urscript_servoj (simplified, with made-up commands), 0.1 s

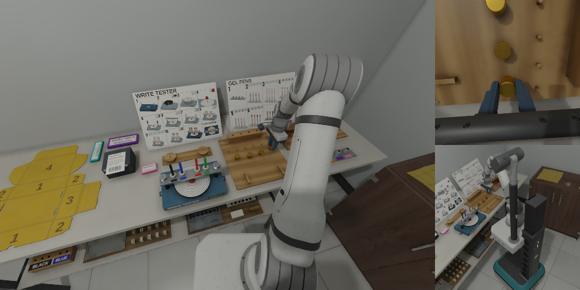R joints 14 37 103 0 41 60, 584 -133 903, 0 0 -100, 96 27 0, 25. Torso joints 514. Base. Camera 3 149 1544, 68 0 -74, 0 -100 0
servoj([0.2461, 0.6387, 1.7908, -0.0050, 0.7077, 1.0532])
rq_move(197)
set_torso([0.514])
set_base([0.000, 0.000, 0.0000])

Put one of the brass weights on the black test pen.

servoj([0.1698, 0.5302, 1.8879, -0.0044, 0.7206, 1.1280])
rq_move(215)
set_base([0.000, 0.000, -0.0001])
